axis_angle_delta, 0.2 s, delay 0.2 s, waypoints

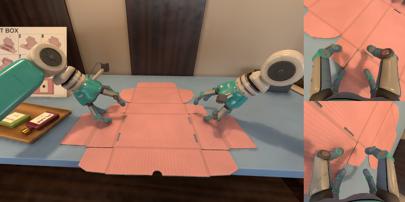R 542 -176 872, 41 46 -79, 91 -22 35, 69, tips 0 -41 123, 41 0 123, 0 41 123, -41 0 123. L 532 149 874, 29 -52 -80, -20 -85 48, 79, tips 0 46 123, 46 0 123, 0 -46 123, -46 0 123. Base. Head 2 31. Camera 166 2 1127, 85 2 -52, 3 -100 0

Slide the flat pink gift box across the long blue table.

right position: -6.0 -1.2 0.0; rotation: -0.08 0.17 0.98 8.0; gripper: 6.9; thumb: 0.0 0.0 0.0; index: 0.0 0.0 0.0; middle: 0.0 0.0 0.0; ring: -0.7 0.0 0.1
left position: -5.0 -1.1 -1.0; rotation: -0.46 0.88 -0.14 1.0; gripper: 8.5; thumb: 0.0 0.0 0.0; index: 0.1 0.0 0.0; middle: 0.0 -0.6 0.0; ring: -0.1 0.0 0.0
base: 0.0 0.0 0.0
head: 0.1 -0.1
